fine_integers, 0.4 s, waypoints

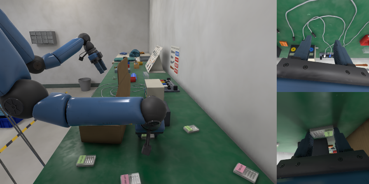R 547 -317 21, 34 55 -76, -85 53 0, 52. L 608 266 167, 39 -21 -89, 63 77 9, 56. Base. Camera 232 -735 381, 52 79 -34, 83 -55 -1
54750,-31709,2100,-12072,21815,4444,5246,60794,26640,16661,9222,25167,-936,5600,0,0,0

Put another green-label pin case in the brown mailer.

53960,-32248,4597,-11728,22124,4429,4628,60781,26666,16666,9220,25165,-936,5600,0,-8,-2
